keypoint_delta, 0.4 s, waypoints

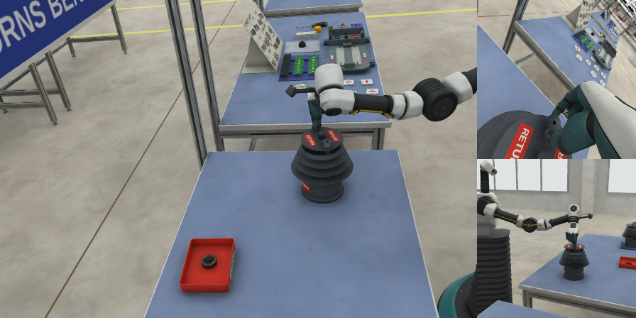R 162 699 1189, 1 100 0, -9 0 100, 11, tips 16 29 124, 16 64 125, 6 45 63, -10 42 56, -22 42 51. Base. Camera 923, -7 56 83, 99 12 0

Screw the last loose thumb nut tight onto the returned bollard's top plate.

R500499500509500498489500502t500497500i500503500m500500501r500500500l501500500
